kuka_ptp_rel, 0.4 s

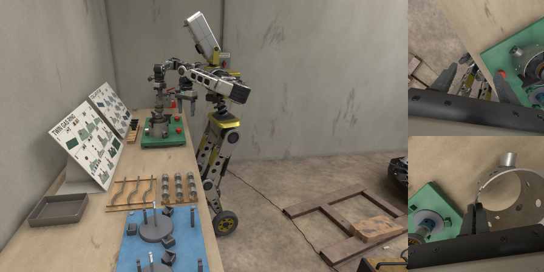R joints 102 65 -98 127 -85 89 -86, 346 -240 146, 1 0 -100, -53 -85 0, 3. L joints 94 84 -74 134 -76 104 -92, 290 310 205, 0 0 -100, 60 -80 0, 71. Torso joints 426. Base. Camera 562 1429 571, -29 -87 -40, -95 31 1

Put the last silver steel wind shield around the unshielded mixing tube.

R: PTP_REL {A1 6.40, A2 -15.38, A3 4.96, A4 -3.02, A5 10.21, A6 3.10, A7 -4.51}
R: GRIP(0.0)
L: PTP_REL {A1 0.03, A2 -0.04, A3 0.03, A4 0.01, A5 0.04, A6 0.04, A7 0.06}
